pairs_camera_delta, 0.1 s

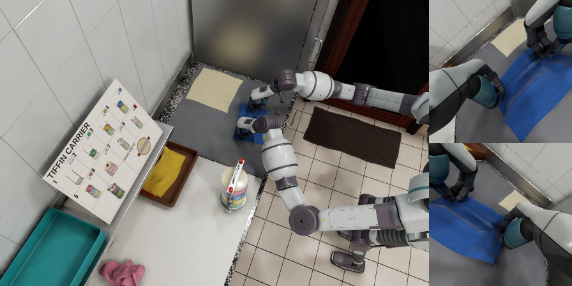R 230 -189 1857, 0 52 85, -98 -17 10, 0, tips 26 63 148, 30 77 152, 6 58 153. L 158 -44 1772, 0 51 86, 83 48 -28, 0, tips 24 -56 149, 30 -74 153, 6 -62 154. Base. Camera 1519, 0 -51 -86

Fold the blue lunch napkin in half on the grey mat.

R: position x=+0 y=-3 z=-5 rotation rx=+0.0 ry=+0.1 rz=+0.0 thumb thumb_x=-1 thumb_y=+9 thumb_z=-4 index index_x=+0 index_y=-4 index_z=-1 middle middle_x=+1 middle_y=-5 middle_z=-3 | L: position x=+0 y=-3 z=-4 rotation rx=+0.0 ry=+0.1 rz=-0.1 thumb thumb_x=+0 thumb_y=-11 thumb_z=-4 index index_x=+0 index_y=+7 index_z=-2 middle middle_x=+1 middle_y=+7 middle_z=-3 | base forward=+0 left=+0 turn_left=+0.0
